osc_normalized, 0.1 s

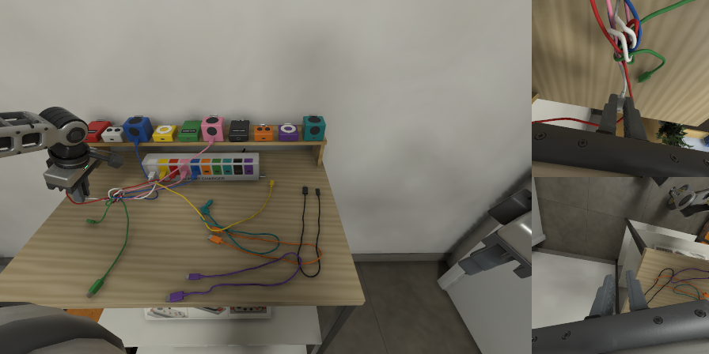R 393 -167 193, 11 14 -98, -78 63 0, 19. L 290 630 74, -13 31 -94, -92 -39 -1, 11. Base. Head 25 42. Camera 117 35 504, 67 31 -67, 42 -91 0

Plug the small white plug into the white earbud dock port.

[0.000, 0.000, 0.000, 0.000, 0.000, 0.000, 0.66, 0.000, 0.000, 0.000, 0.000, 0.000, 0.000, 1.00, 0.000, 0.000, 0.000, 0.000, 0.000]
